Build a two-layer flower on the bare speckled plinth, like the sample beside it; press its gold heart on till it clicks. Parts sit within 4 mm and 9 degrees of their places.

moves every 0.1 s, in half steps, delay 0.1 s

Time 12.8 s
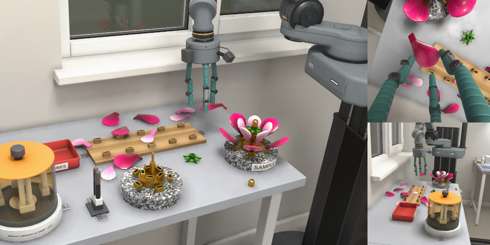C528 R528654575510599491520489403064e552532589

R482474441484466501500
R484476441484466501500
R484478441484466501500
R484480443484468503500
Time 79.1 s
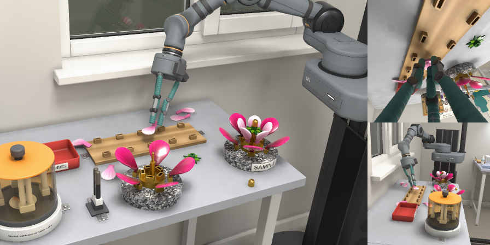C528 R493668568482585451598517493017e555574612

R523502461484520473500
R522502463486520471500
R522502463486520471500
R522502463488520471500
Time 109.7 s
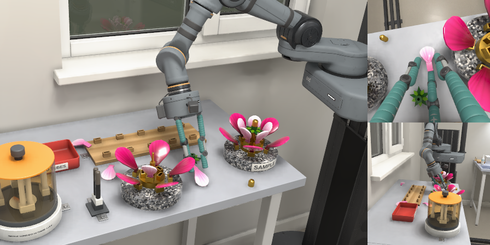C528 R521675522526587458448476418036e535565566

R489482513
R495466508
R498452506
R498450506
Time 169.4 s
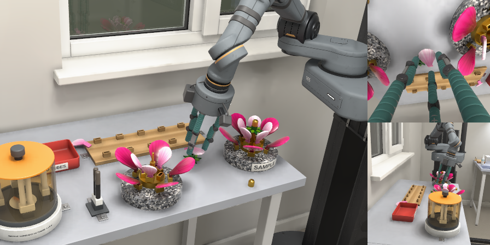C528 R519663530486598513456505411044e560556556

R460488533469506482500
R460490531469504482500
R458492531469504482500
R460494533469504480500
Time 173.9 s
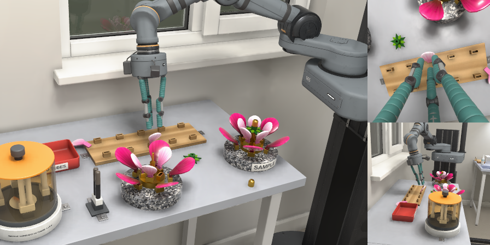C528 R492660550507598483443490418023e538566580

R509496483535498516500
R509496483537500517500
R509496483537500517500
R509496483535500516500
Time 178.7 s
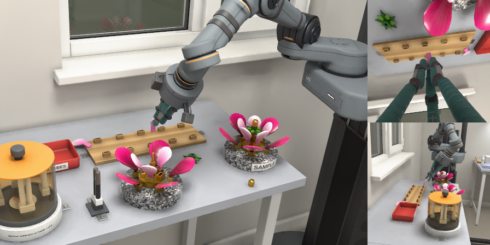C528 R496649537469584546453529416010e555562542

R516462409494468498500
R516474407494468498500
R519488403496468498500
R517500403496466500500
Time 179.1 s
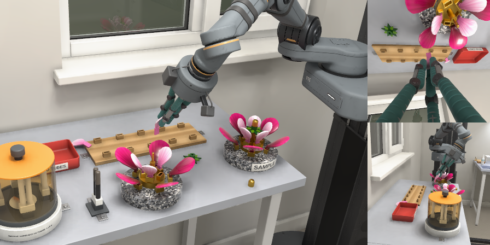C528 R500641517462586534475526407010e561559535

R516520411496468502500
R515536421494472502500
R510546445496482500500
R506546470498492500500
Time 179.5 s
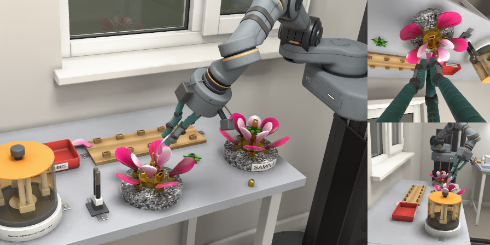C528 R503646498455586523496523403010e564563528

R501536490
R500526498
hold
R500504500
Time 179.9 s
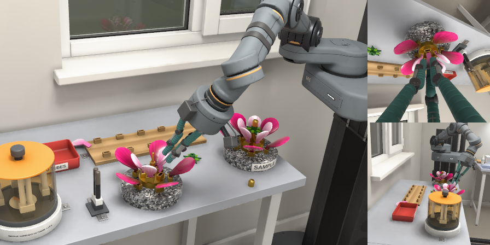C528 R503654496454586522497523403010e564567527

hold
hold
R500504502
R502506502
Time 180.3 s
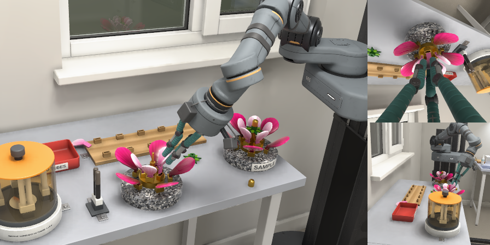C528 R503654496454586521497523403010e564567527

R502508500
R500506500
R500506500
R500508500
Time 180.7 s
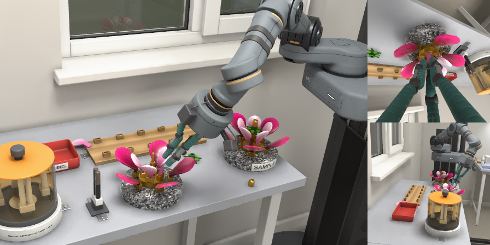C528 R503655496454586522497523403010e564568527

hold
hold
hold
R500506500
R500512500
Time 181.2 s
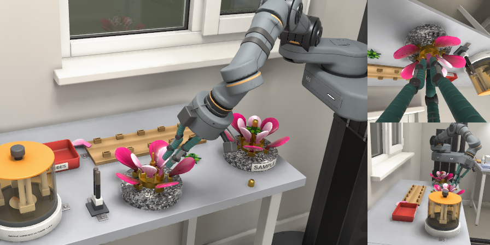C528 R504656496454586521497523403010e564568526

R500512500502500502500
R500508500502500502513
hold
hold
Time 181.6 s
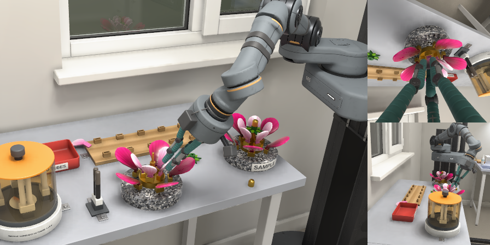C528 R504658496454586522497524403013e564570526

hold
R502496500
R508480497
R512464497500498500533
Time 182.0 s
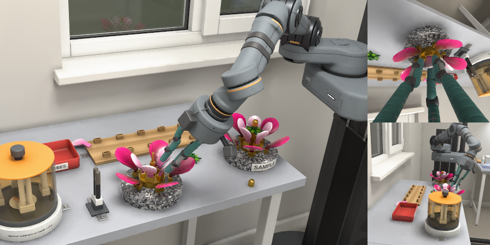C528 R504658496454586522497524403023e564568526

R491452515498494498500
R463450544498490498500
R438462564496486498500
R427480571496482496500
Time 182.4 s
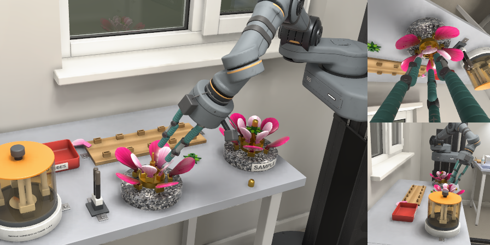C528 R500648501453586518503522403043e562560536

R423494573496480496500
R425502571496480498500e463498574
R425508569496480500500
R423512571496480500500
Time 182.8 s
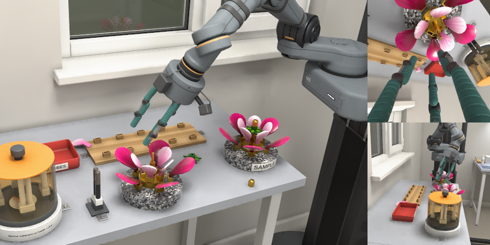C528 R484647517453588509518520404056e554559551

R423516569496480500500
R423520567496480500500
R425524567496480500500
R425528569496482500500
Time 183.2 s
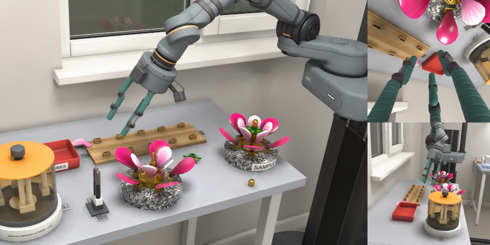C528 R467651532453588500532517407056e545562564

R425532565496482502500
R426536563496482502500
R426542561496482502500
R428546555496484502500
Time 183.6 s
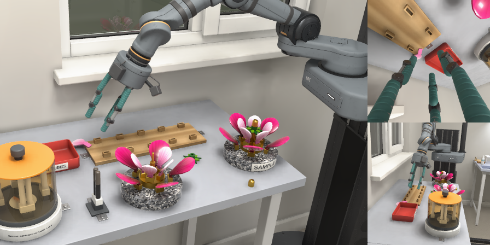C528 R451658546454588491544515412056e534572574

R439548544496488502500
R452546531498490502500
R467538516
R480528507500498502500
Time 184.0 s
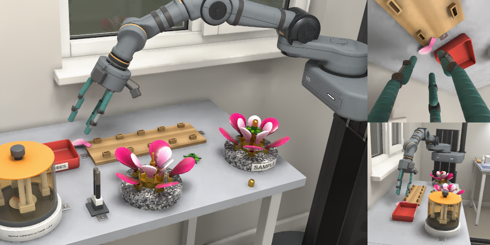C528 R439668556454588486552513415056e527586579

R492514499
R498506500
hold
hold
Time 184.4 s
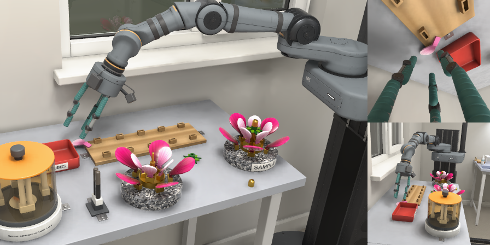C528 R437671556454587485552513416056e526589578

R494516496504512500500
R486530493506524500500
R485534489506518500500
R486526495502508500500
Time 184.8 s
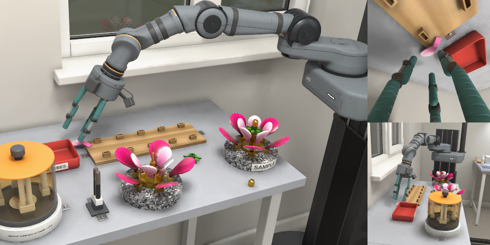C528 R435675555453588492543515411056e525594572

R490516501
R494510502
hold
hold
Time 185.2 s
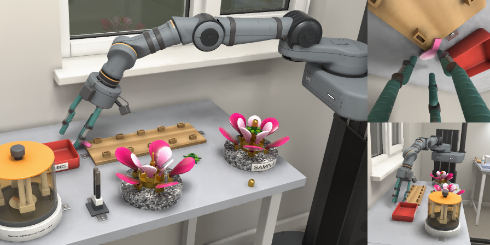C528 R433678555453588493542515410056e524599571

hold
R500500502500500500477
hold
hold
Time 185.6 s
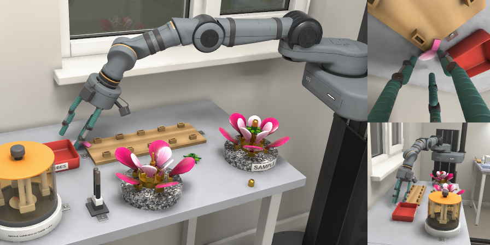C528 R433678555453588493542516410054e524599571

hold
hold
hold
hold
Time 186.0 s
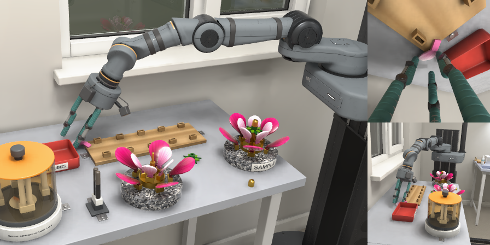C528 R433678555453588493542516410046e524599571

hold
hold
R500494500
R500486500
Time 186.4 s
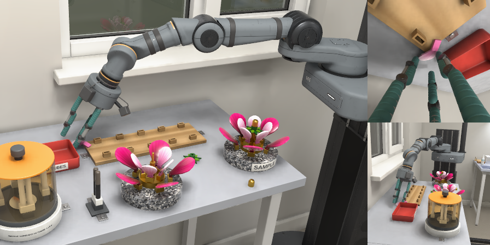C528 R433678555452588493542516410045e524599571

R500480500
R500478500
R500476500
R500478500
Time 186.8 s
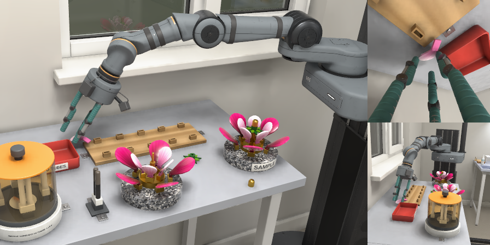C528 R433673555452588493542516410045e525595571

R500486500
hold
R500500500
hold
R502496500
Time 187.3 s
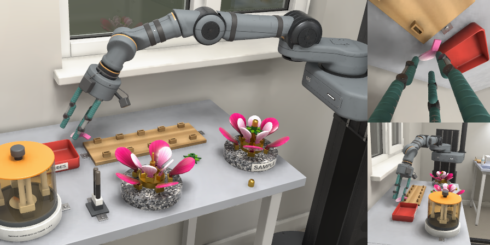C528 R433671555453588493542516410045e525594571

R514482501
R530464500502502500500e517438513
R558452498502508498500e533412510
R581450491500514498500
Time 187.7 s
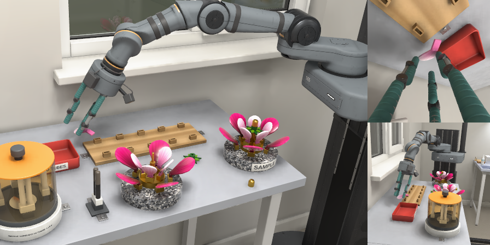C528 R440665555452588495539517409045e529581574

R595452486502520498500
R601460483504524498500
R602470481504526498500
R604476479504530498500
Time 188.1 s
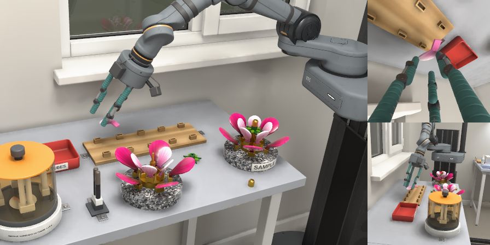C528 R464655550451587506522518404045e542562571

R606482477504532500500
R604486475504532502500
R604492473506532502500
R604498471506534502500
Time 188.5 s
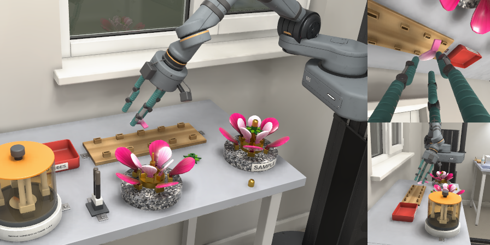C528 R486652545452586519499521402045e555555564

R602504467506534504500
R603508465506534506500
R603516465505536508500e544518437
R599524463505536508500e540532435
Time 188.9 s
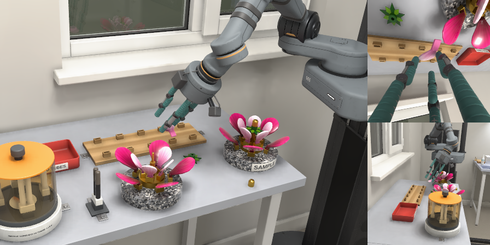C528 R506654538453583532476523406045e566556552

R595532458505534510500e537540422
R591540458505534510500
R583554455505532512500
R569564459505528510500
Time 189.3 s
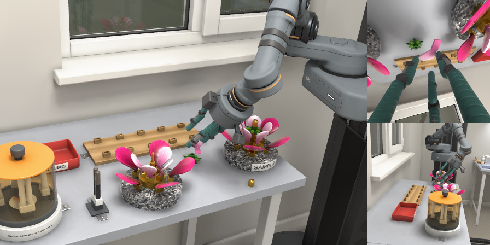C528 R527664528457576548449523417045e573566535

R542564469504518506500
R518556477500510504500
R505542488
R498530496
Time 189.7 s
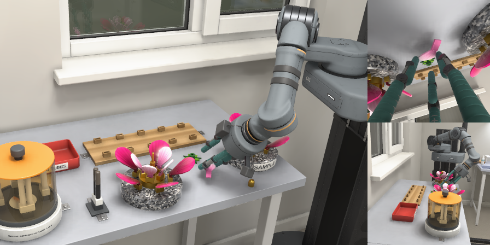C528 R531675524458574552442522422045e575578525

R498516498
hold
hold
hold
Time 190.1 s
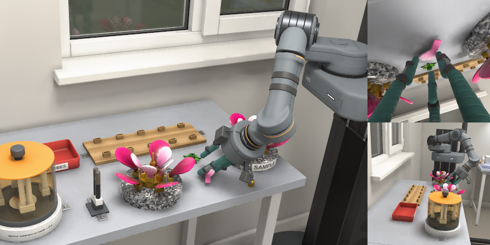C528 R531677524458575551443522421045e575579524

R502500498
R502502498498500500510
hold
hold
hold
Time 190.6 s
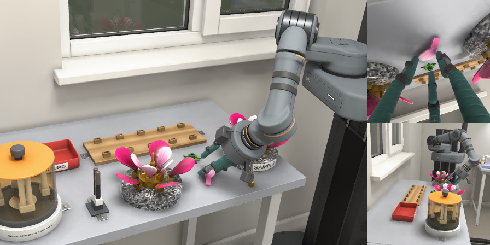C528 R531677523458575551443521421056e575579525

R500498498
R507484490
R515470483498500498500
R513472489488506497500
